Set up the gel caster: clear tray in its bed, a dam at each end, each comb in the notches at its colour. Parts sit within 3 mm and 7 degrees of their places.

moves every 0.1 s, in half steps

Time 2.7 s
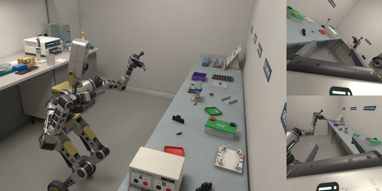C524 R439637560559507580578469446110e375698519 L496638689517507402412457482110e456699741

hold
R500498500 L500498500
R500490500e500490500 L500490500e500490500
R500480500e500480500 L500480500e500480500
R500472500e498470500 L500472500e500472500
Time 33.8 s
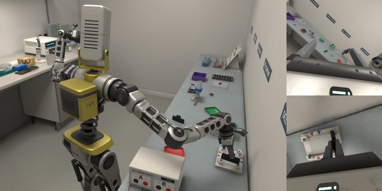C524 R621691487533593485459500409011e541643459 L419577654600507494497457410110e359639627

R500508502
R500510502
R500510500
R500508500
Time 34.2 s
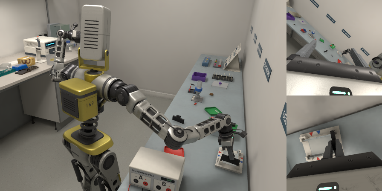C524 R622693487533593485459500409011e541644460 L419577654600507494497457410110e359639627

R502506498
R504504498
R502504500498500494500
R498506502496500490500
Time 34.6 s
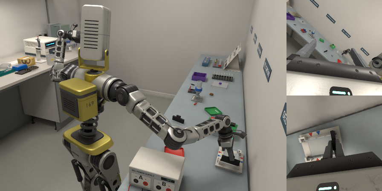C524 R622694487536592484459500409011e540645460 L419578654600507494497457410110e359639627

R498510502496500490500
R498510500498500494500
R498510500498500496500
R498510500
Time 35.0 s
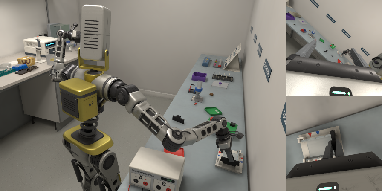C524 R621696487540590482459500409011e539646458 L419577654600507494497457410110e359639627

R498510502
R500510500
R500510500
R500508500
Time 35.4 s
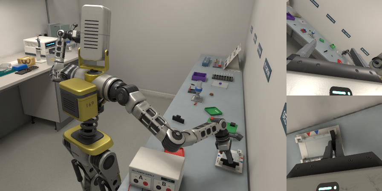C524 R621698487540590482459500409011e538647459 L419577654600507494497457410110e359639627

hold
hold
R500502500500500500513
hold
